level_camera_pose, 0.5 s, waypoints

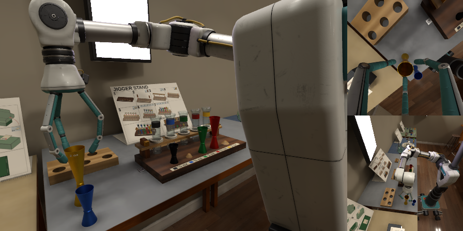R -244 171 413, 1 100 0, 81 -1 -59, 60, tips 0 -37 200, 32 18 199, -31 18 199. Base. Camera 308, -1 21 98, 100 3 0
R439543353501600500581499441060t500500500i500500500m500500500 B500500500

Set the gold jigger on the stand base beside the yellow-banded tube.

R439543353501600500581499441036t500513500i489494500m511494500
